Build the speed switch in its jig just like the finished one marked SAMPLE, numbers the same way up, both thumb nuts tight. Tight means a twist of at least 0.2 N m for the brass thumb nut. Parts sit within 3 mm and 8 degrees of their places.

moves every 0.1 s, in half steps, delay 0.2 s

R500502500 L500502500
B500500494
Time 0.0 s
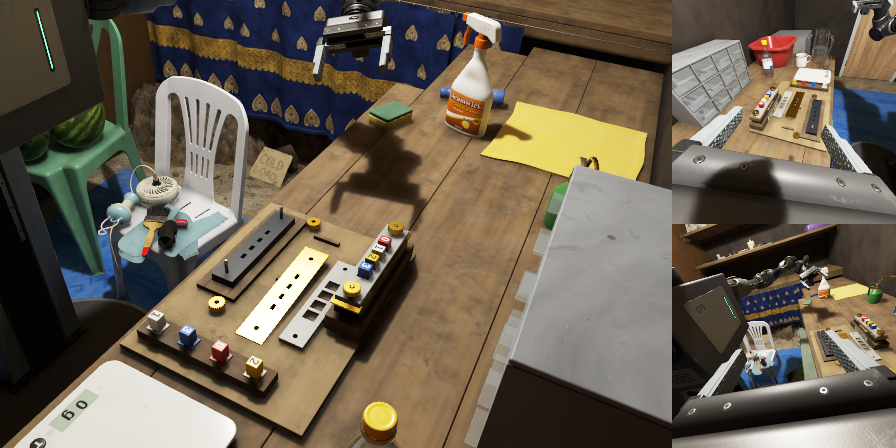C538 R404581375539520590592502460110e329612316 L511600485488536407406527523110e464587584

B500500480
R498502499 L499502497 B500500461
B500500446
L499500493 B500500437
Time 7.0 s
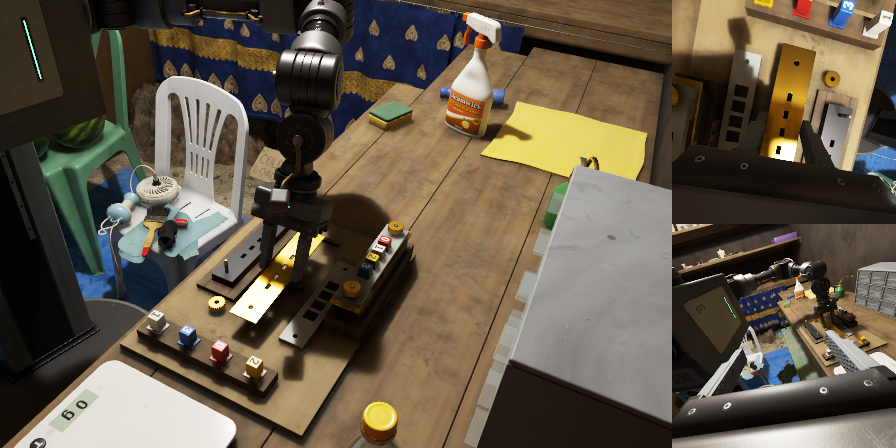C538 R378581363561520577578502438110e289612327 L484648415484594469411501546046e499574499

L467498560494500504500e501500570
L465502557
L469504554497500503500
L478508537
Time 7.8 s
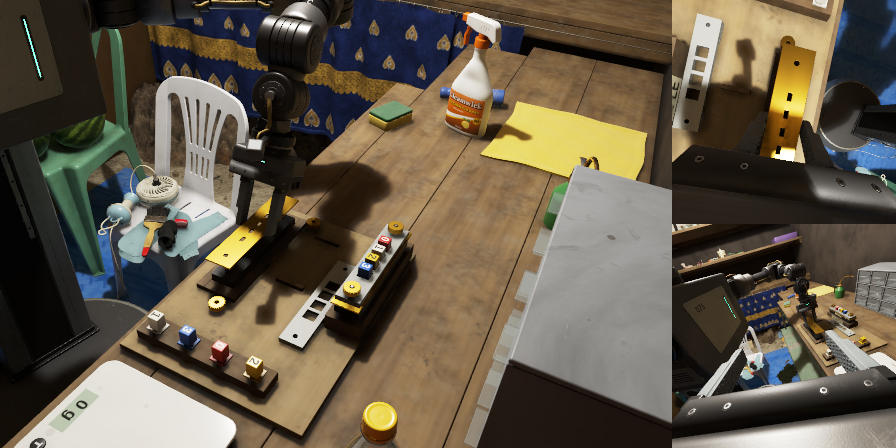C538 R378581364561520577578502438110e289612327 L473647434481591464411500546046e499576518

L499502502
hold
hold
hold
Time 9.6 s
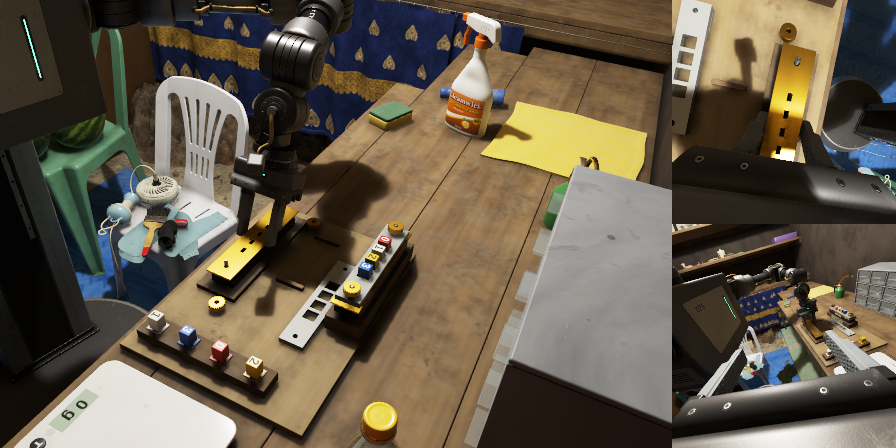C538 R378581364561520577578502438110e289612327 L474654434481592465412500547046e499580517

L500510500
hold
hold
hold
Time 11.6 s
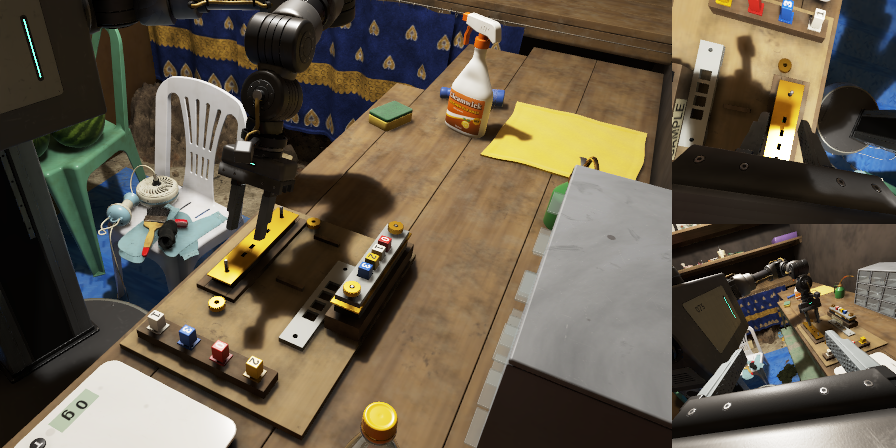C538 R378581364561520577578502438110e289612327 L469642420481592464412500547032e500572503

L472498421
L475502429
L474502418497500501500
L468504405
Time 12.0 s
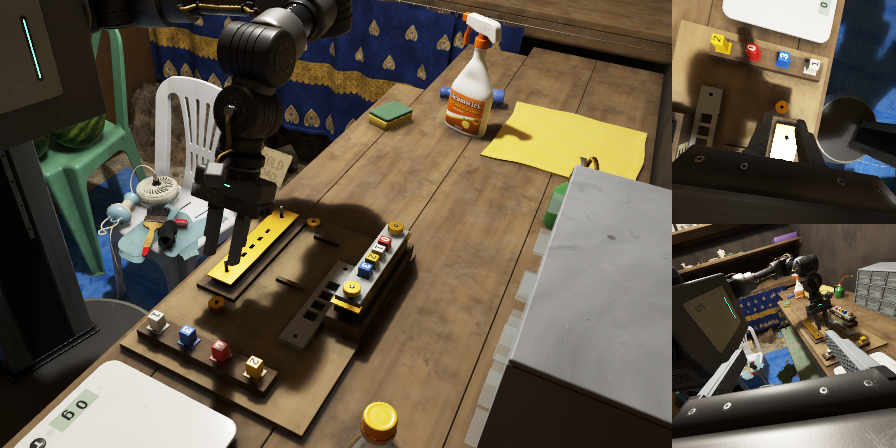C538 R378581364561520577578502438110e289612327 L463640403481592465412500547032e497571485

L468508405
L472512417
L481514442
L490516468
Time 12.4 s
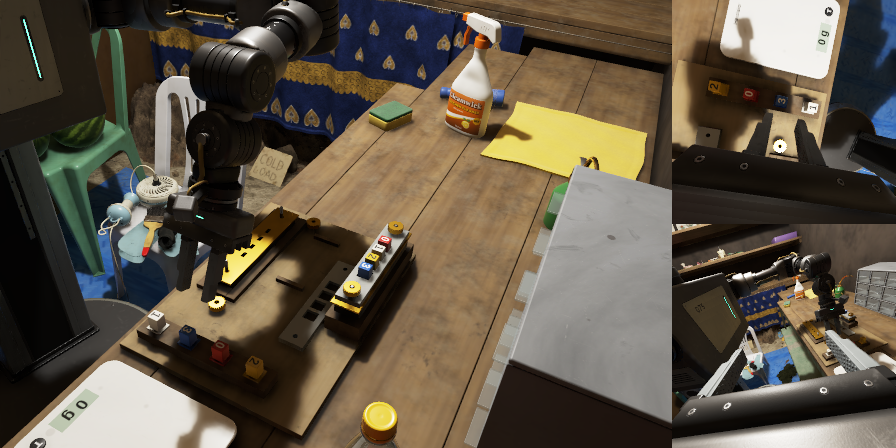C538 R378581363561520577578502438110e289612327 L457642385480591464412500547032e491572467

L496512488
L499508497
hold
hold
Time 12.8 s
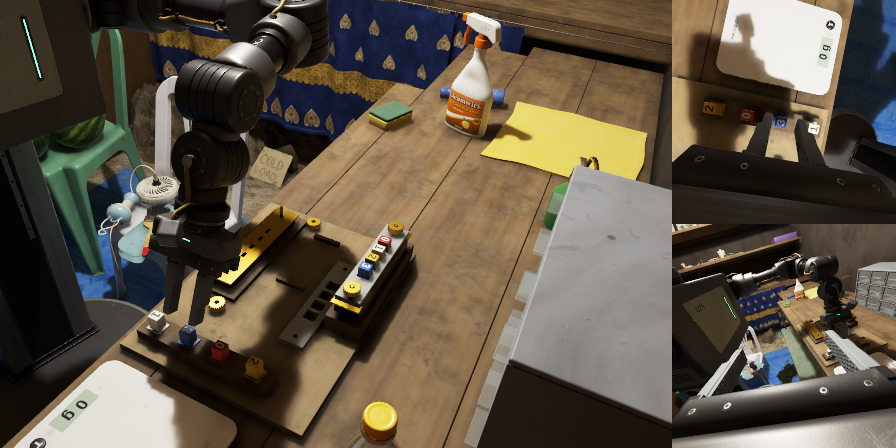C538 R378581364561520577578502438110e289612327 L455644380481591464412500547032e488573463

hold
L502516501
L503530499
L503540499500498500500
L501538498
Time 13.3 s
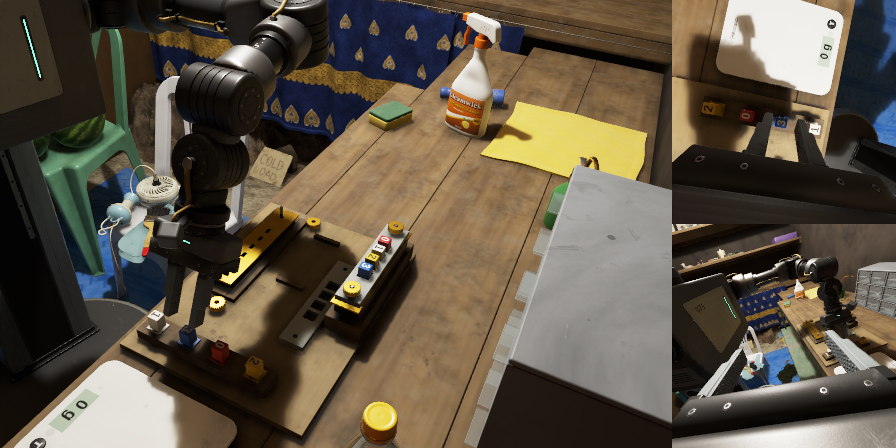C538 R378581364561520577578502438110e289612327 L456646380481591464412500547032e488575463

L500532500e501512498
L499524502
L499512502
hold
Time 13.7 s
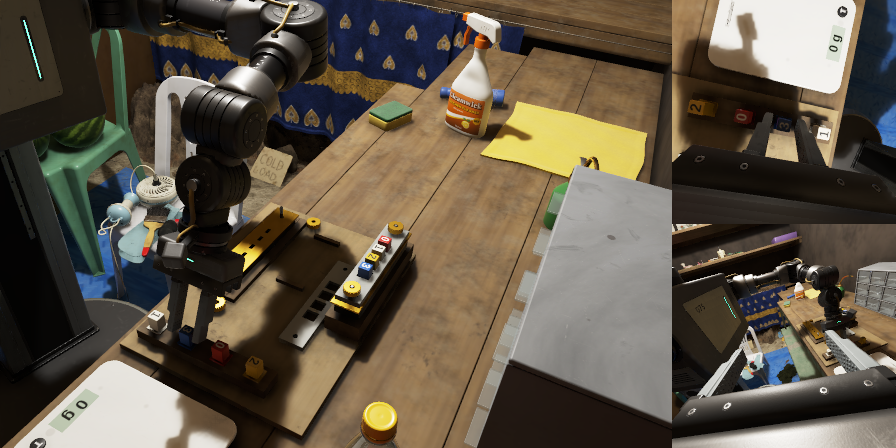C538 R378581364561520577578502438110e289612327 L456653380481591464411500546032e488578463

L500502500
L500502500500500500468
hold
hold
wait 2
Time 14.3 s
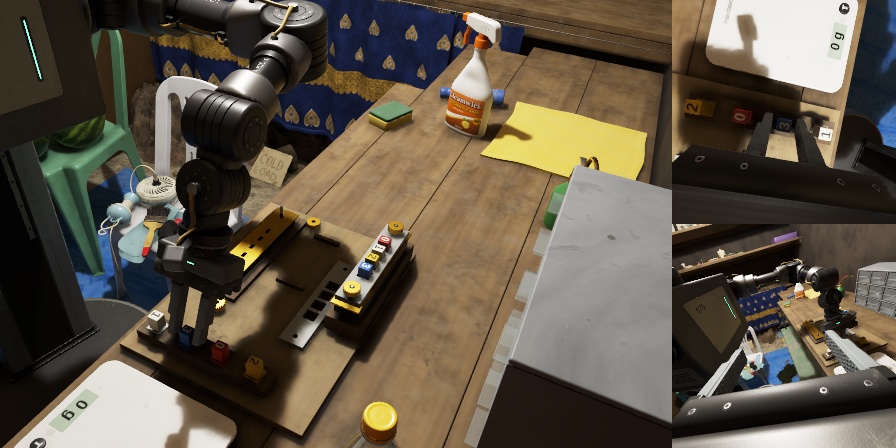C538 R378581364561520577578502438110e289612327 L456653380481591463411500546018e488579463

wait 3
L500486500
L501466503
L505446515
L509440530
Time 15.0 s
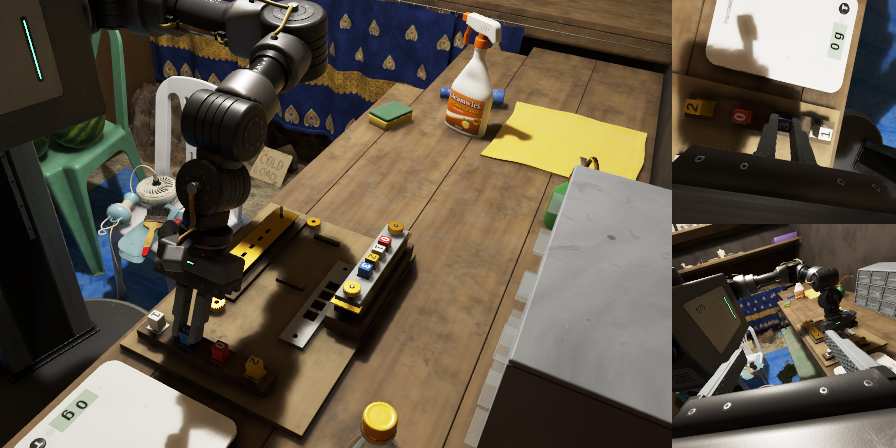C538 R378581364561520577578502438110e289612327 L456651380481591463411500546017e488577463

L519446560
L525458582
L527476591
L525490586
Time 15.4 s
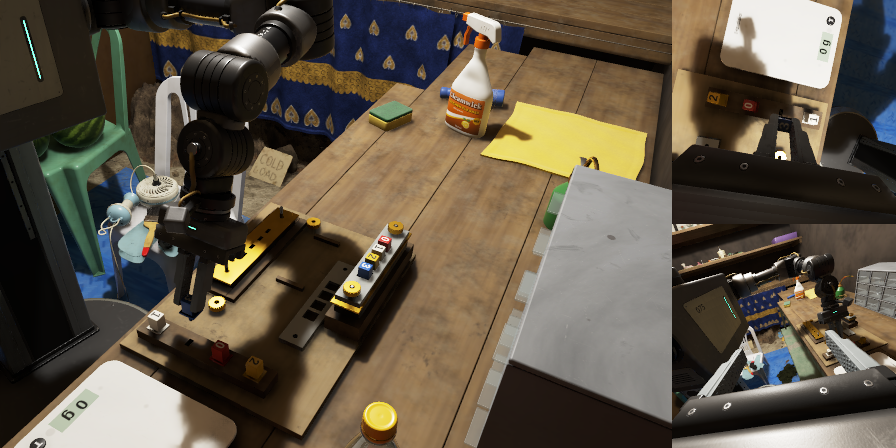C538 R378581363561519577578502438110e289612327 L458640389481591463411501546017e493570474

L522500578
L520504571
L525510582
L526518593
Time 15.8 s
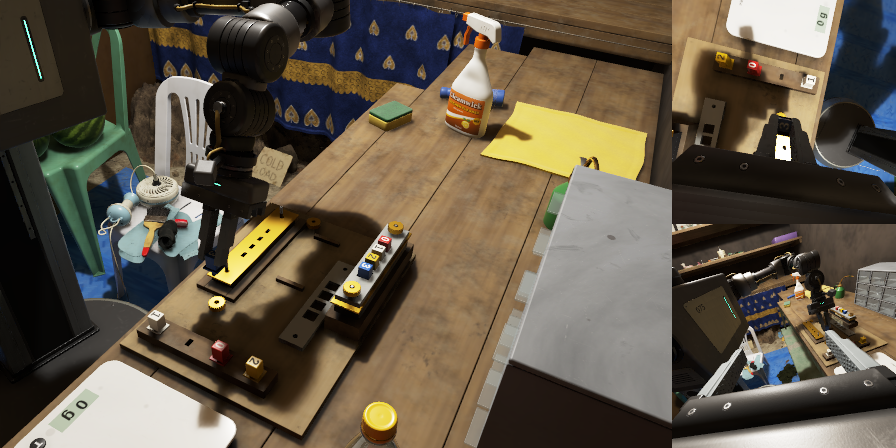C538 R378581364561520577578502438110e289612327 L463637405481591463411501546017e498570490

L525530586e509514588
L519540564e504518564
L511538535e501516535
L504530512
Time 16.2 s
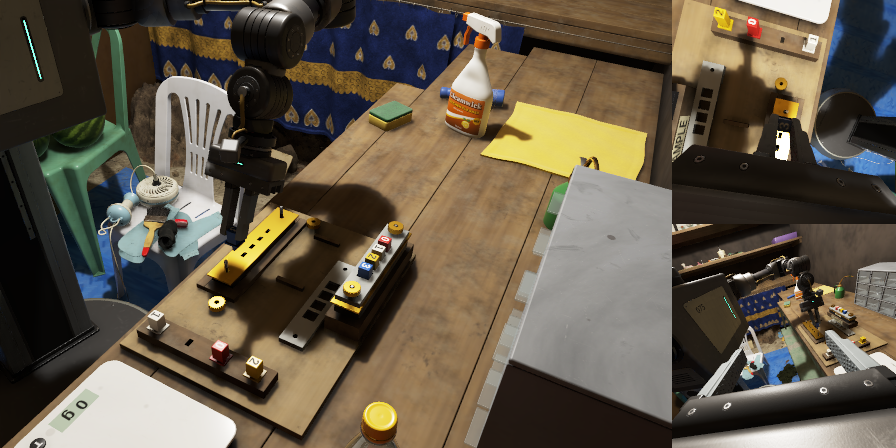C538 R378581364561520577578502438110e289612327 L468641422481591463411500546017e500573507

L500518500
L500510500
hold
hold
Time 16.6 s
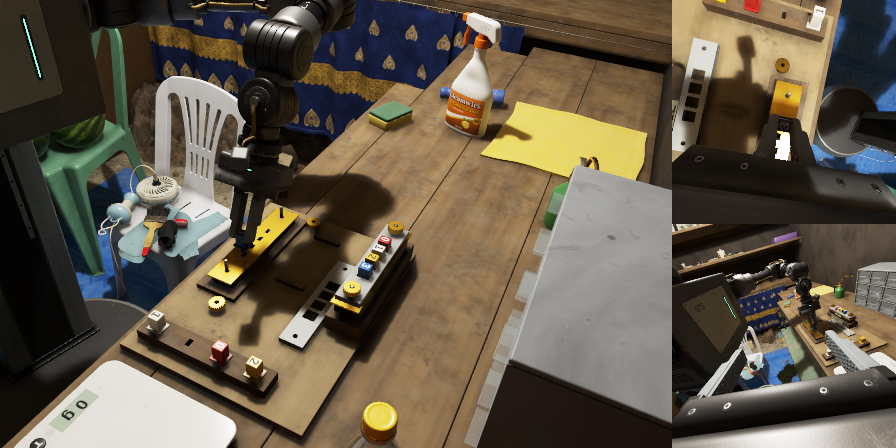C538 R378581363561520577578502438110e289612327 L469646425481591464411500546017e500575509

L500504500
L500506500
L499508502
L499510502
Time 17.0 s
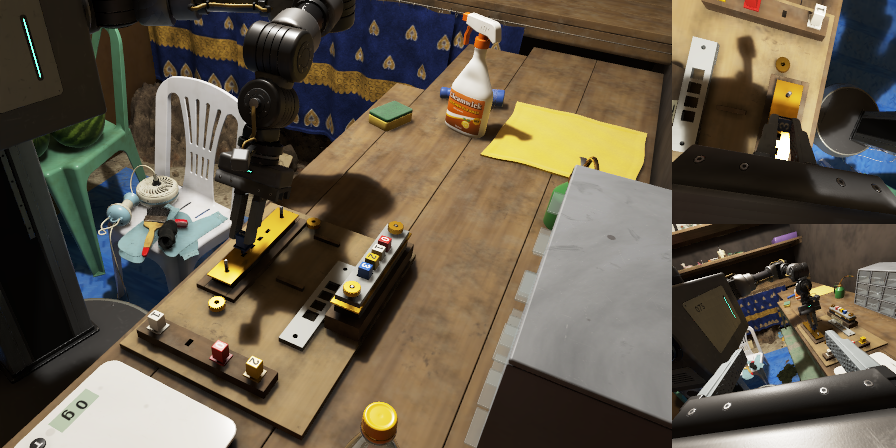C538 R378581364561520577578502438110e289612327 L469647425481591463411500546017e500575509

L500512500
L500512500
L498512499
L500512500
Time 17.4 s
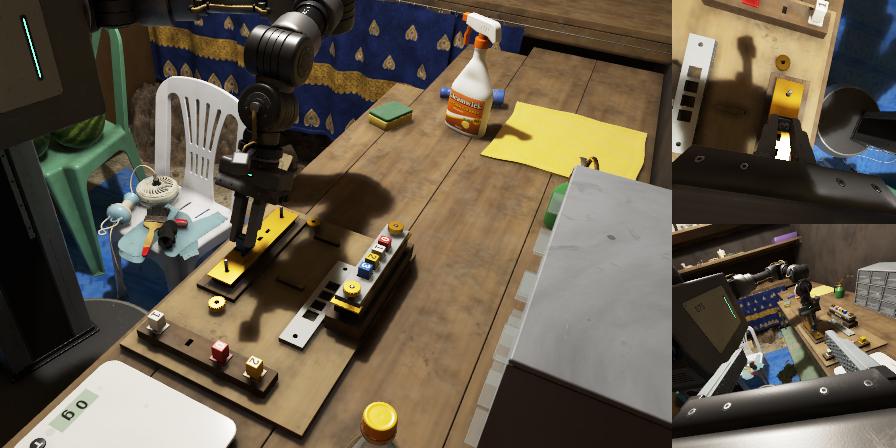C538 R378581364561520577578502438110e289612327 L469648425481591463411500546017e500577509

L500512500
L500512500
L500510500
hold
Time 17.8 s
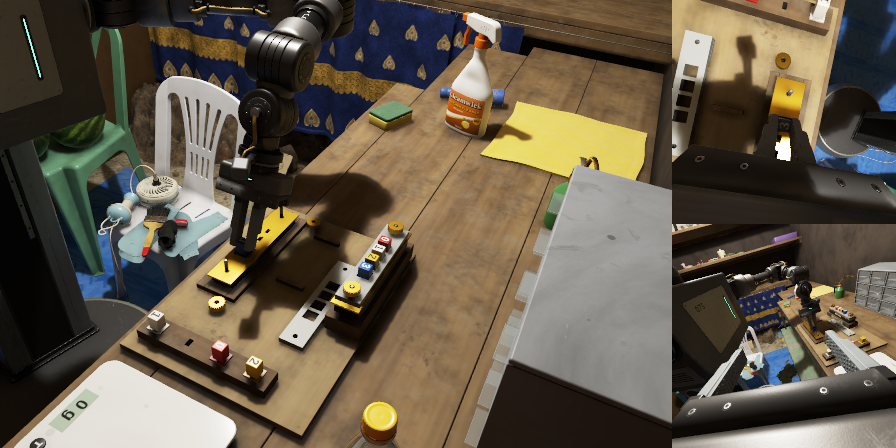C538 R378581364561520577578502438110e289612327 L469650425481591464411500546017e500578508

hold
L500502500500500500513
hold
hold
hold
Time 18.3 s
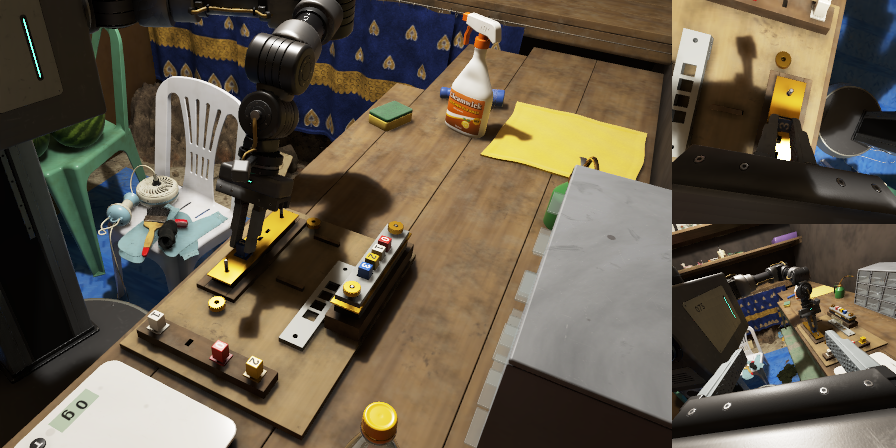C538 R378581364561520577578502438110e289612327 L469651425481591464411500546025e500578508

hold
hold
L500484500
L501464498
L504452486
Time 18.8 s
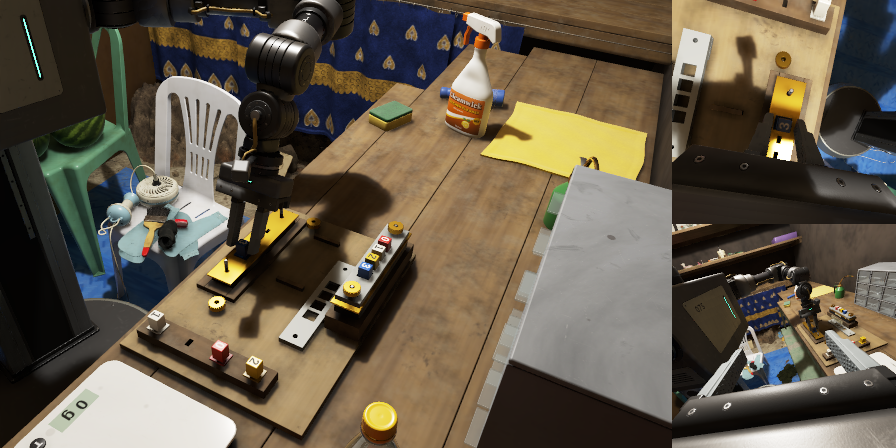C538 R378581364561520577578502438110e289612327 L469650425481591464411500546030e500578508

L504452469
L510460439
L516472414499500502503
L519484402
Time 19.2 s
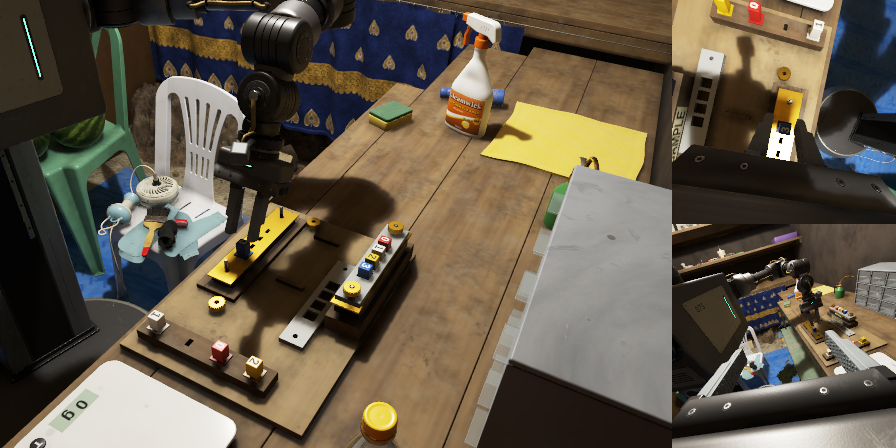C538 R378581364561520577578501438110e289612327 L470640419481591463411500546030e500572503

L520490400498500499500
L516496414
L515500428498500499500
L515502428
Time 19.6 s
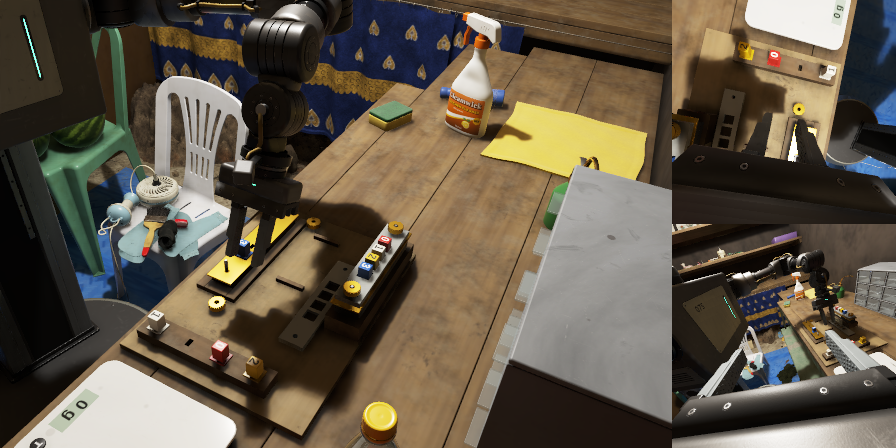C538 R378581363561520577578502438110e289612327 L474637400480591463411500547033e497570486

L517504418498500499500
L518508404498500499500
L520514400
L517520412498500499500
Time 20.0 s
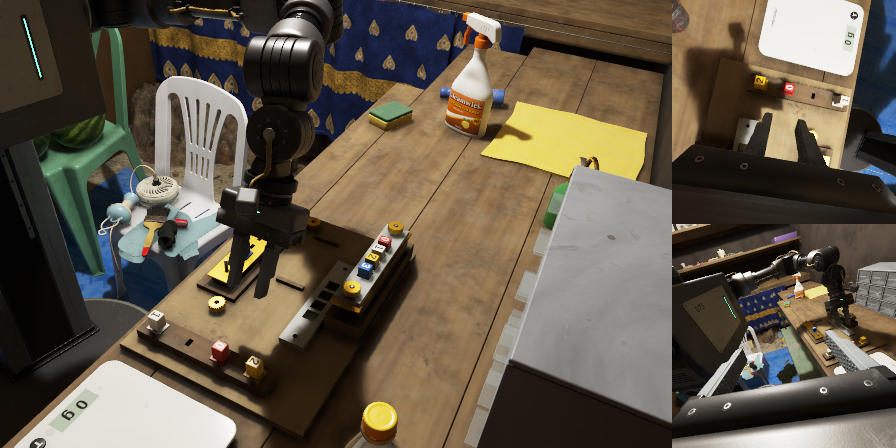C538 R378581364561520577578502438110e289612327 L477638383480590463412499547033e492570470

L514526430
L511526459
L505524483
L503516497
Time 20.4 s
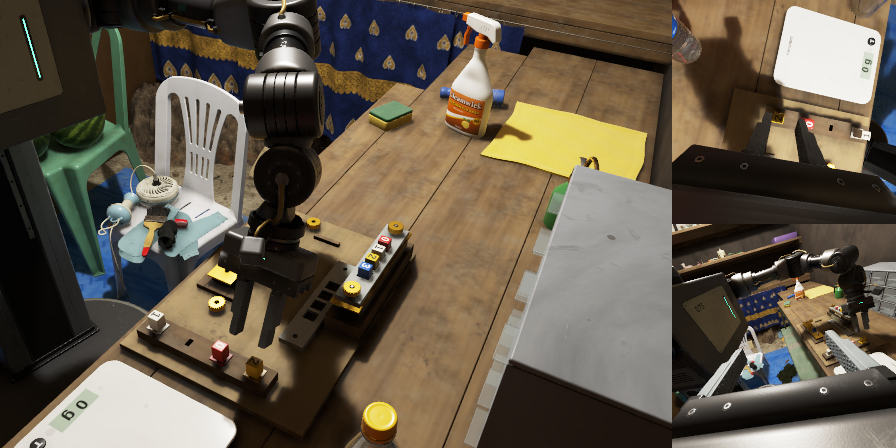C538 R378581363561520577578502438110e289612327 L480642368479590462412499547033e484571455

L500510500
hold
hold
hold
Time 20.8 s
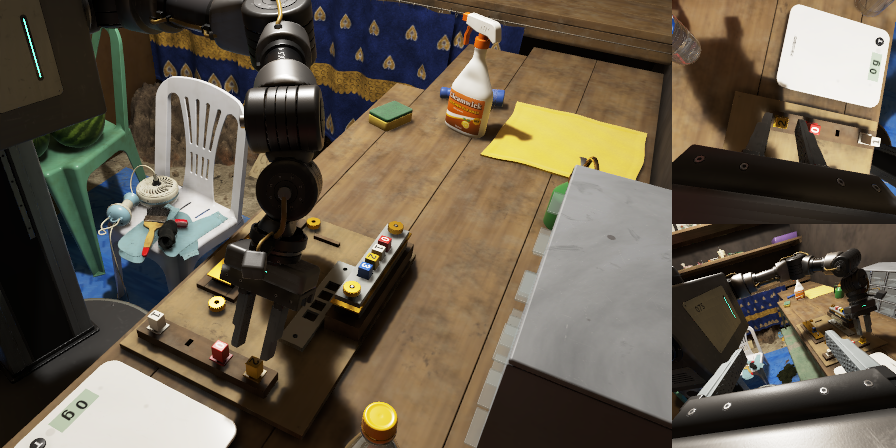C538 R378581364561520577578502438110e289612327 L480644368480590462412500547033e483573455

L502516501500498500500
L502530501
L499540502500498500500
L500538500
L500532500
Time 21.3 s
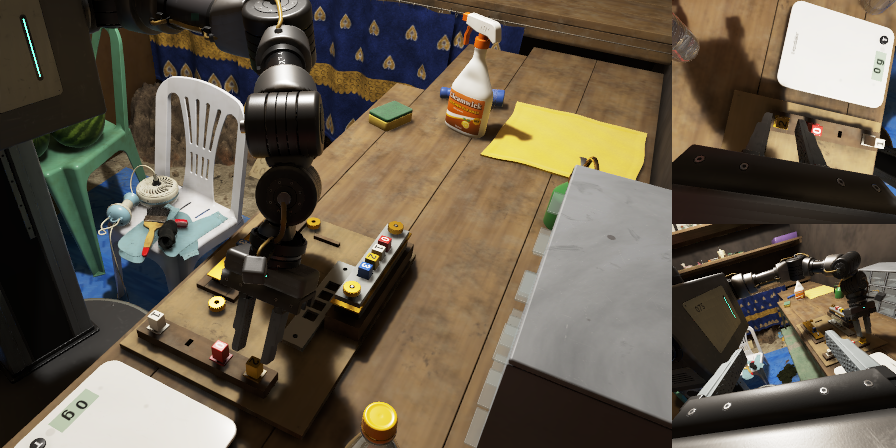C538 R378581364561520577578502438110e289612327 L480648368480590462411500546033e483576455

L500522500
L499514502
hold
hold
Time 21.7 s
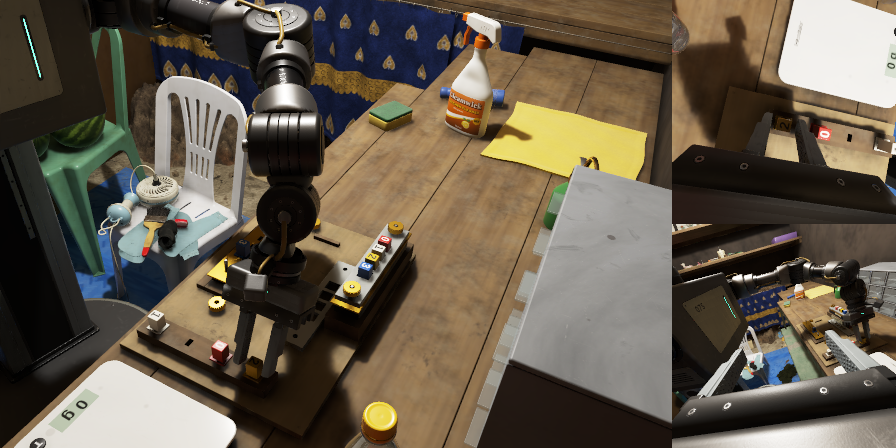C538 R378581364561520577578502438110e289612327 L480653368480590462411500546033e483579455

L500500500500500500467
hold
hold
hold
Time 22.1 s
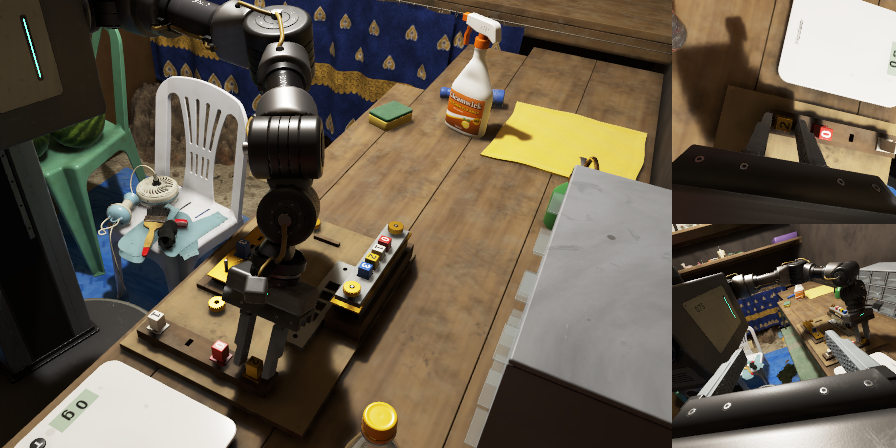C538 R378581364561520577578502438110e289612327 L480653368480590462411500546022e483578455

hold
hold
L500486500
L499468502
L498448510
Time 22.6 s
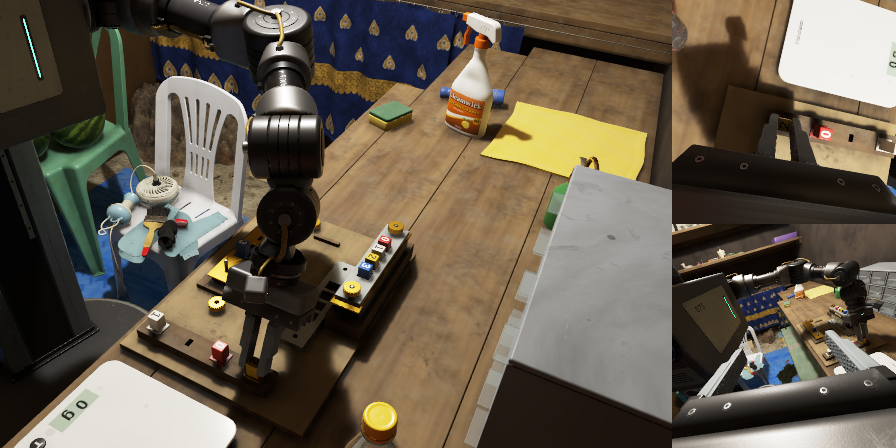C538 R378581364561520577578502438110e289612327 L480652368480590462411500546017e483578455

L496438524
L494436552
L489446578
L488462597
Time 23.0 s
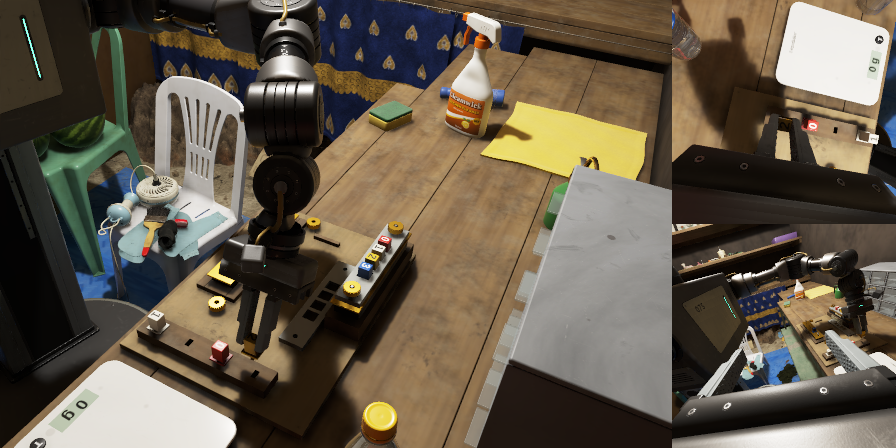C538 R378581363561519577578502438110e289612327 L479640373481590461411501545017e487571461

L488474603e540482601
L488490597
L488498586
L489502578
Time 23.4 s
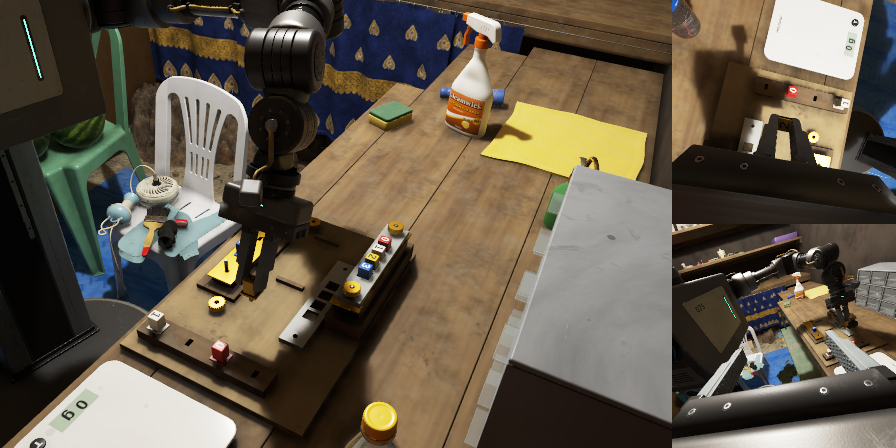C538 R378581364561520577578502438110e289612327 L477634392481590461411501545017e495568480

L491504574
L489506584
L486512596
L486520602499502502500
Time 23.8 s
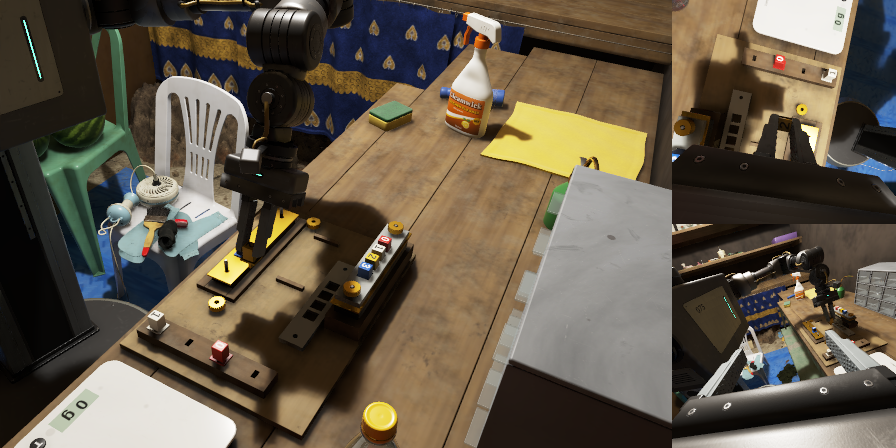C538 R378581363561520577578502438110e289612327 L475634408481590461411501545017e499569495

L487530600
L489544578
L491552553
L496546524
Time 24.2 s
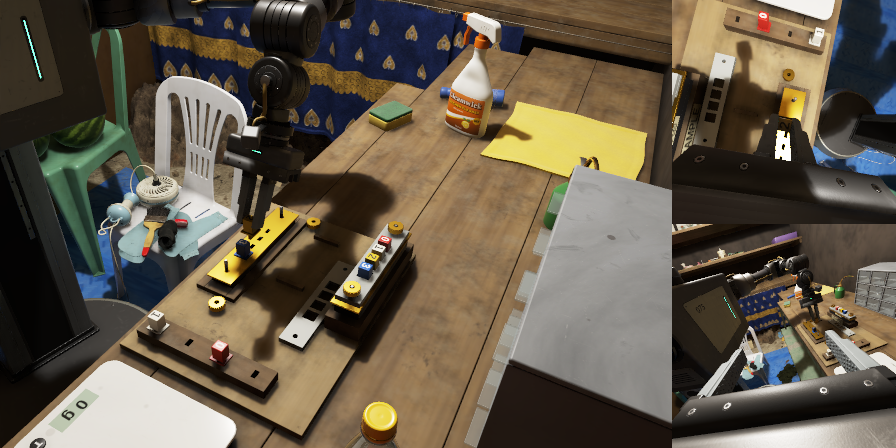C538 R378581364561520577578502438110e289612327 L472639427480590461411501546017e500573514

L499532508
L500518500
hold
hold
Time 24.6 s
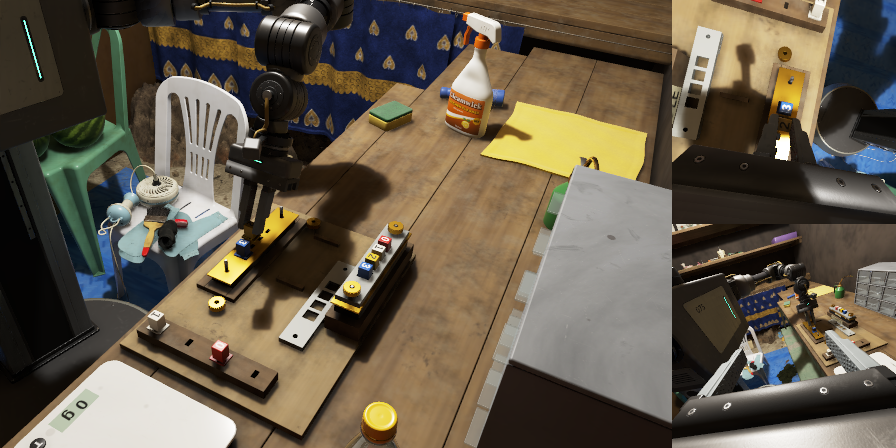C538 R378581364561520577578502438110e289612327 L472646431480590461411500546017e499577517

hold
L500504500
L499506502502500501500
L499508502
L500510500
L500512500
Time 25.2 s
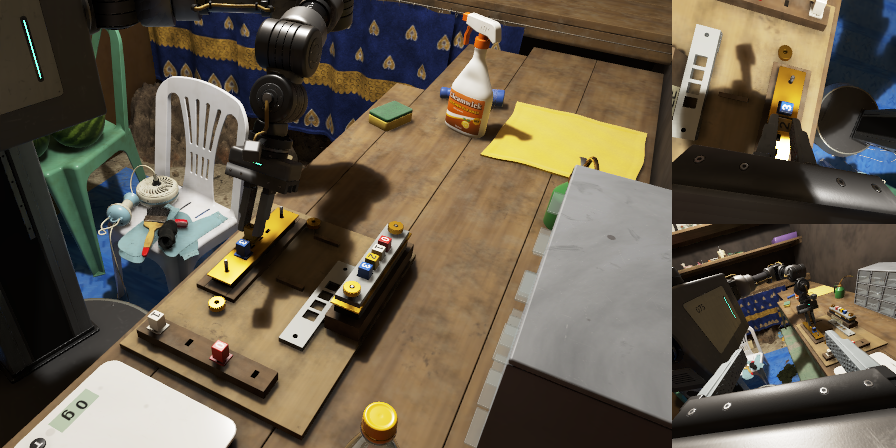C538 R378581364561520577578502438110e289612327 L472647431480590462411500546017e500578516

L502512501
L502512501e502494501
L500512500e503496499
L500510500
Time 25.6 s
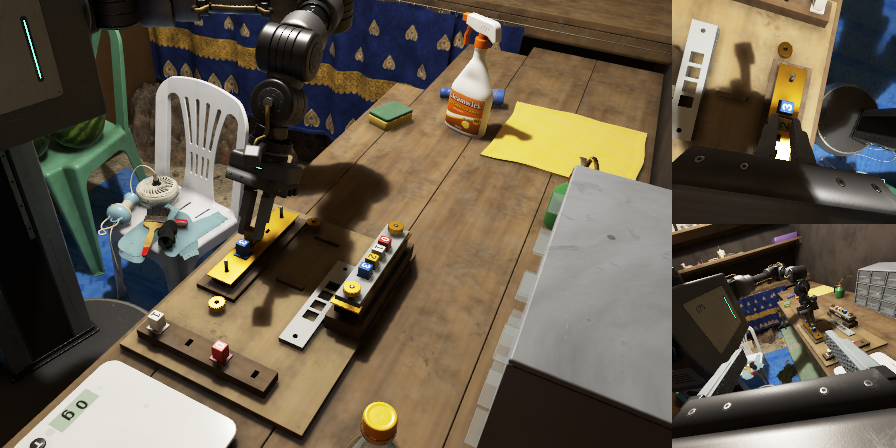C538 R378581364561520577578502438110e289612327 L472649431480590462411499546017e500578516

L500512500
L500510500
hold
hold
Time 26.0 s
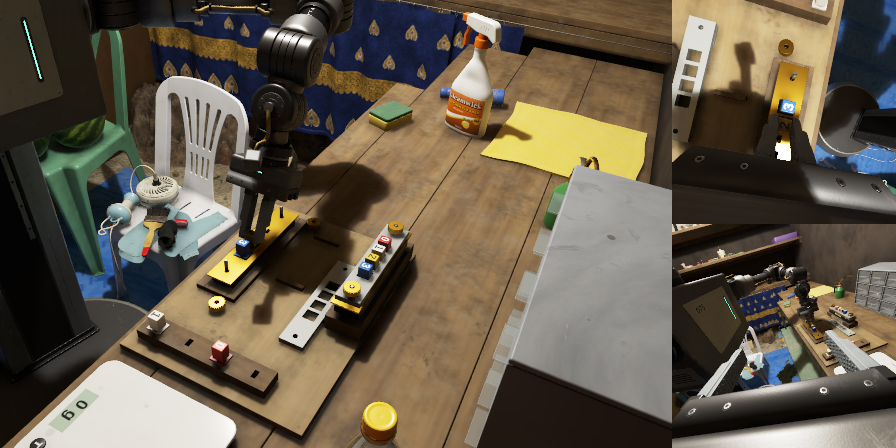C538 R378581364561520577578502438110e289612327 L472651431480590462411499546017e500579516

L500502500500500500513
hold
hold
hold
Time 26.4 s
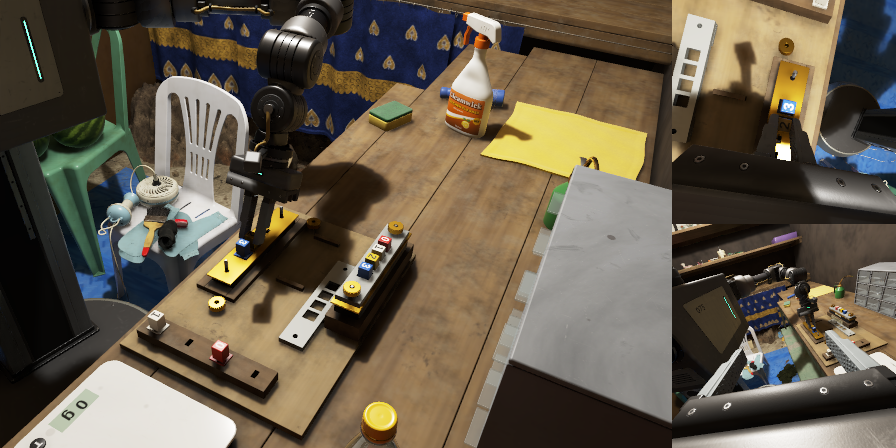C538 R378581364561520577578502438110e289612327 L472651431480590462411500546023e500579516

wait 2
L499484502
L498464499
L491450485
L479448467
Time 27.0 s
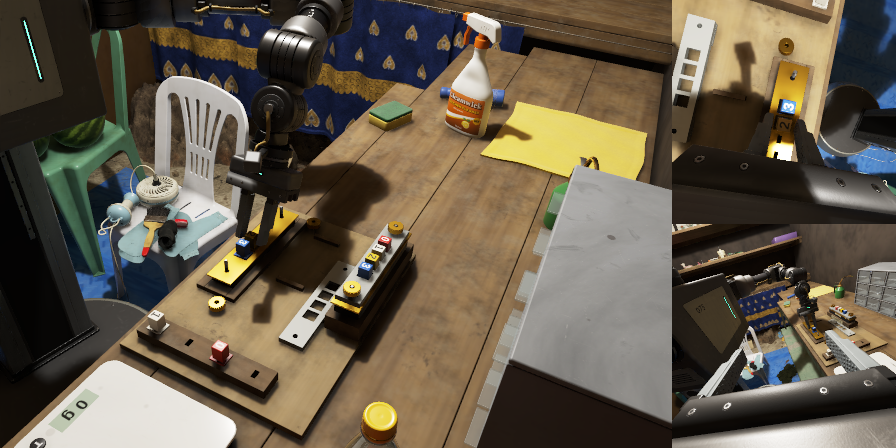C538 R378581364561520577578502438110e289612327 L472649431480590462411500546030e500577516

L462460441
L449472420503502499503
L445486414
L449494420
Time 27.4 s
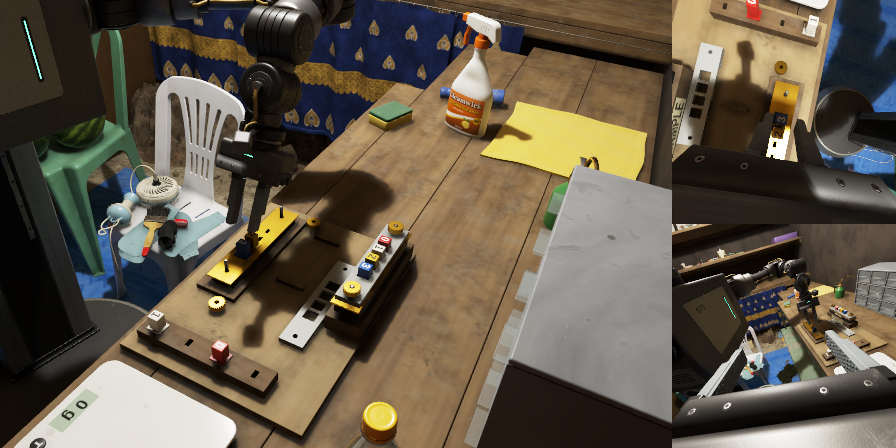C538 R378581364561520577578502438110e289612327 L466639422480590462411500546030e500572503

L453500431501500498500
L459502437e480486418
L454504429
L448510418501500498500
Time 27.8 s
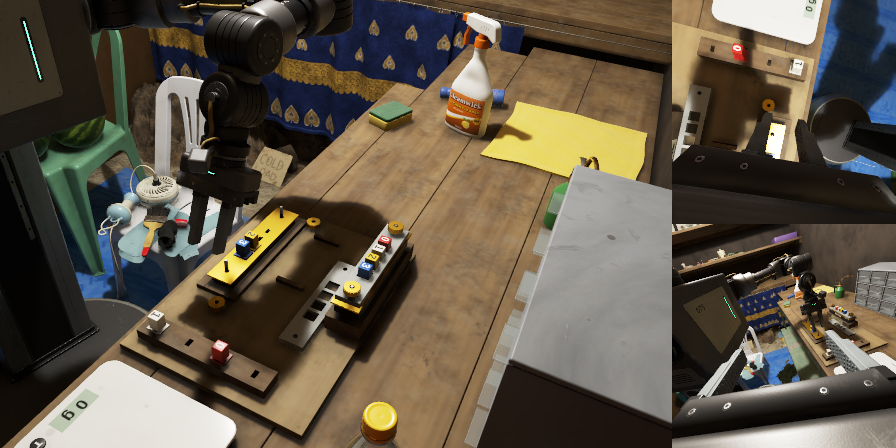C538 R378581364561520577578502438110e289612327 L456638407480591464412500547033e496570484

L448520418
L455526431
L470528457
L488524482
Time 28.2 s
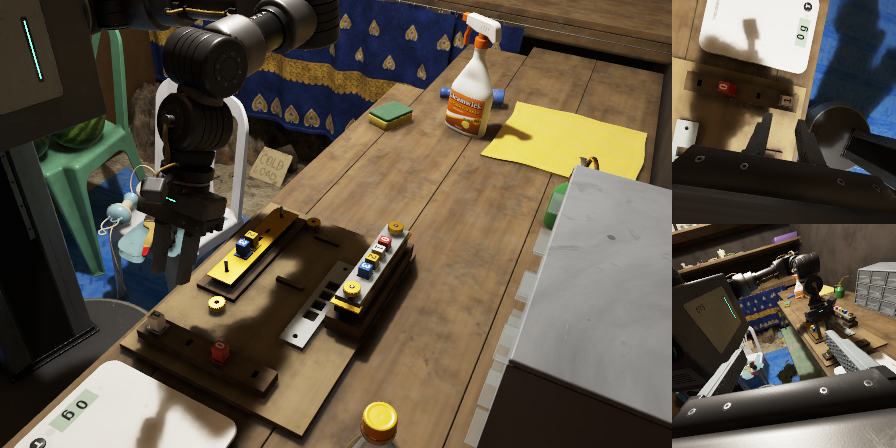C538 R378581363561520577578502438110e289612327 L446640391481592465412500547033e490571466

L500518496
hold
L500504500
hold
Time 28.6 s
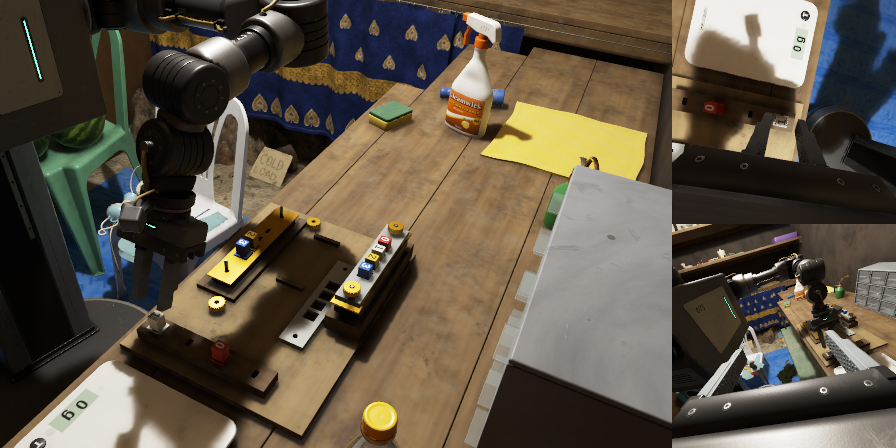C538 R378581364561520577578502438110e289612327 L444644387481592464412500547033e488573463

hold
hold
L500516500500498500500
L498528499
L498538499
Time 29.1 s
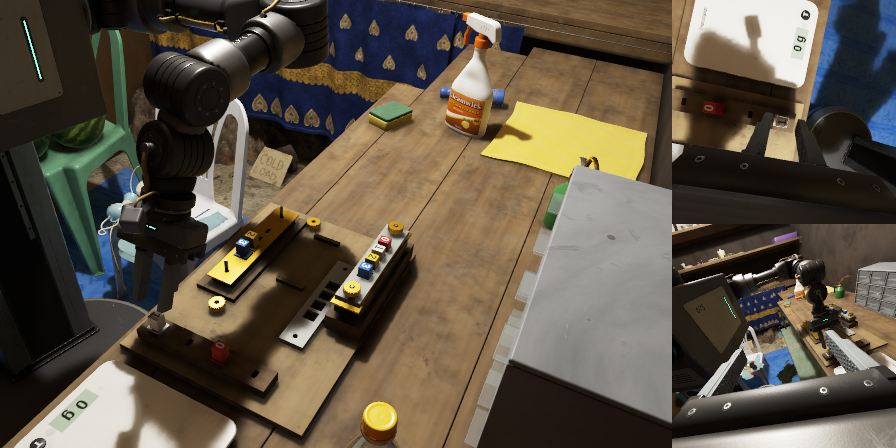C538 R378581364561520577578502438110e289612327 L443644387481591464412500547033e488574463

L500536500
L500532500
L500522500
L500512500
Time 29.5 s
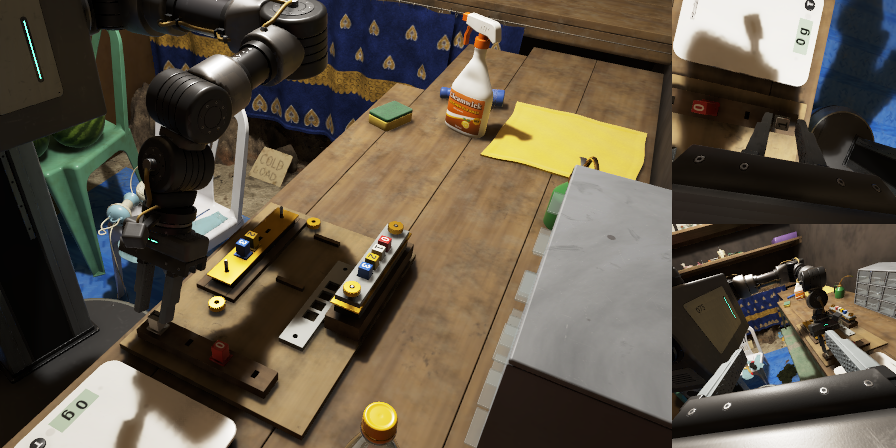C538 R378581364561520577578502438110e289612327 L443651387482592464411500546033e488579463

L500506500
hold
L499502502500500500467
hold
